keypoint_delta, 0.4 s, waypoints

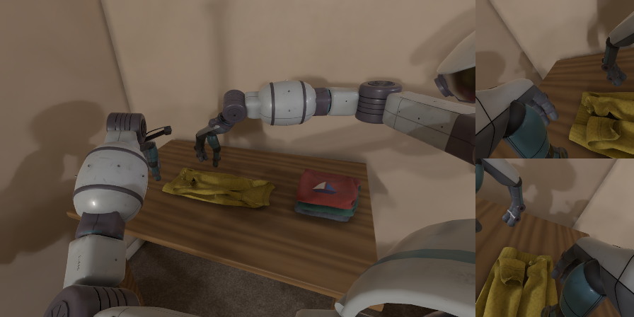R -137 453 839, -7 99 -8, -73 1 68, 52, tips 22 21 154, 30 94 155, 6 94 154. L -313 437 748, 7 99 8, 36 5 -93, 52, tips 21 -22 153, 30 -94 154, 6 -94 154. Base. Camera 551, -3 48 88, 100 5 0

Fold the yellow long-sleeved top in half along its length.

R424530539527497507485496450t500500500i500500500m500500500 L528543525541495528478502495t500500500i500500500m500501500 B500500500
